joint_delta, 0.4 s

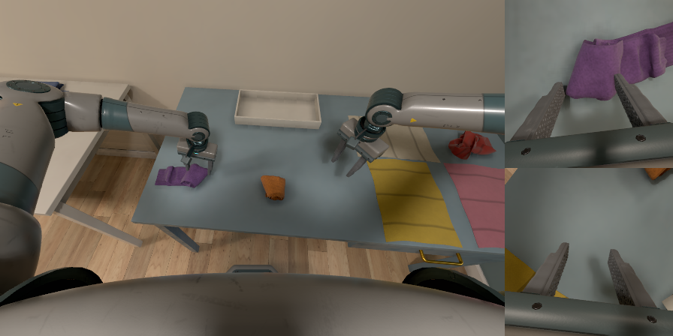R joints 86 57 -108 119 -103 72 -59, 503 -313 988, 1 0 -100, 84 55 1, 60. L joints 78 32 -114 100 68 -74 69, 557 217 876, 2 20 -98, 12 97 20, 76. Torso joints 871. Base. Head 0 58. Camera 125 -1 1582, 53 0 -85, 0 -100 0

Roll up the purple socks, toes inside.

L477465487466474501488500 B500500500 E501500
